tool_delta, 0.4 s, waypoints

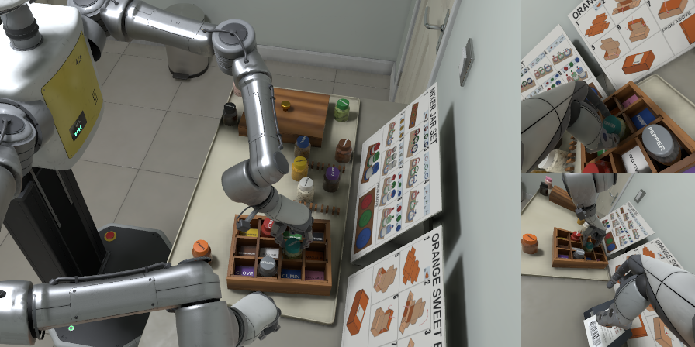R -16 905 391, -1 100 0, 70 1 72, 32, tips 13 17 134, 16 84 135, 7 47 80, -11 44 72. L 82 1026 662, 5 100 -1, -99 5 9, 20, tips 14 -24 134, 17 -71 136, 7 -49 67, -12 -47 60. Base. Camera 1099, 0 76 65, 100 0 0

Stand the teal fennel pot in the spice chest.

R500500500500500500499t500500500i500500500m500500499r500500500 L500500492500500500504t499504500i500496500m500501501r500500500 B500500500
